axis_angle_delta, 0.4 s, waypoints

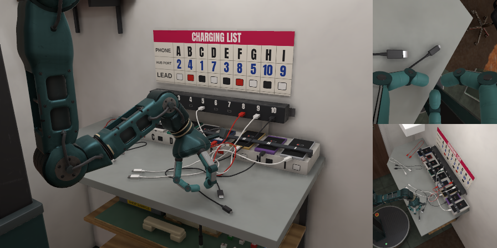R 328 -166 52, -16 -47 -87, -96 -12 24, 22, tips 0 -19 137, 17 10 136, -16 9 136. Base. Camera -311 -579 491, 76 56 -33, 58 -81 -3

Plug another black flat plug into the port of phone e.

position: 1.2 -4.4 -1.9; rotation: -0.60 0.42 0.68 0.2; gripper: 2.2; thumb: 0.0 0.0 0.0; index: 0.0 0.0 0.0; middle: 0.0 0.0 0.0
